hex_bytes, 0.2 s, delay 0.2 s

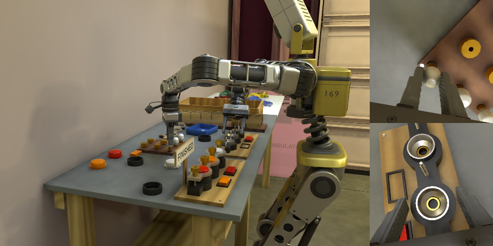R 209 357 1406, -20 80 -57, -94 0 33, 68. L -56 361 1268, 0 100 0, -19 0 98, 23. Base. Camera 417, 0 22 97, 100 0 0

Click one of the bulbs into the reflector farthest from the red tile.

7CE9607147F26AF80761F5D280877C800800800DF5800800800
